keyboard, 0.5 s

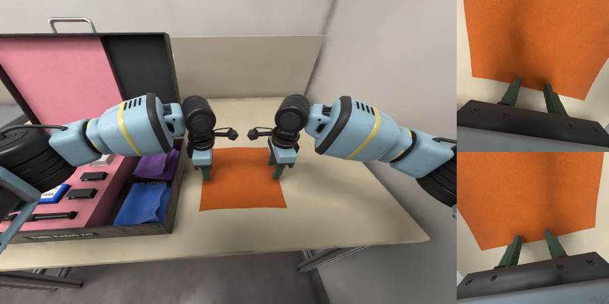R 150 397 316, 0 100 0, -3 0 100, 48. L -69 396 310, 0 100 1, 4 1 -100, 46. Base. Head 0 45. Camera 419, 0 71 71, 100 0 0

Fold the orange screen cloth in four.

R> f6 L> f6
